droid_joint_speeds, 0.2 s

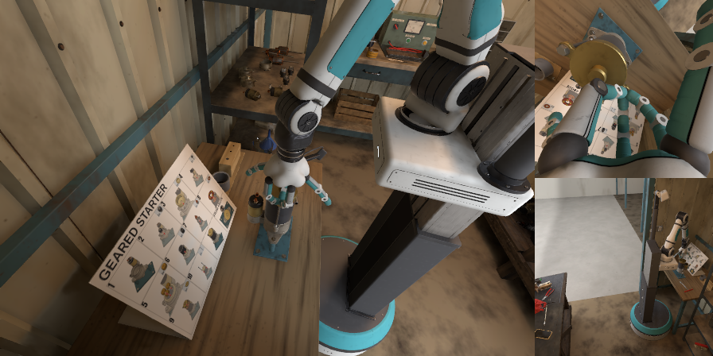R joints -39 22 130 0 28 -43, 365 245 1021, 0 0 -100, 14 99 0, 1, tips 0 -6 141, 112 -37 129, 7 7 143, -7 7 144, -111 -36 130. Torso joints 832. Camera 325 665 1498, 14 -70 -70, -96 -27 8

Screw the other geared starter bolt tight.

[0.01, -0.03, 0.03, 0.02, -0.05, 1.96, 1.00, 0.000, 0.000, 0.000, 0.000, 0.000, 0.000, 0.000, 0.000, 0.000, 0.000, 0.000, 0.000, 0.000, 0.000, 0.000, 0.000]
